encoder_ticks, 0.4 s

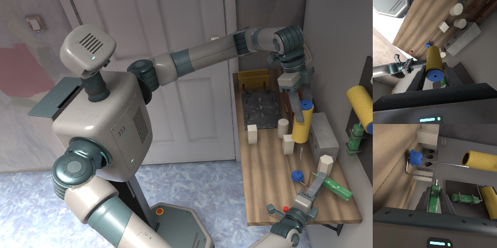R joints 62 23 -91 76 -143 -20 -62, 742 105 100, 41 91 0, 0 0 100, 29. L joints 90 40 -65 102 85 -100 -147, 661 206 312, 27 -14 -95, 44 90 0, 53. Torso joints 735. Base. Camera 616 -579 997, -33 66 -67, 94 30 -16
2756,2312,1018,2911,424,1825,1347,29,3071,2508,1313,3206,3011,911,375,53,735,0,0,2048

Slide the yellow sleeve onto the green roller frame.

2765,2312,1000,2912,461,1818,1320,19,3090,2451,1302,3176,3022,920,334,50,735,0,0,2048
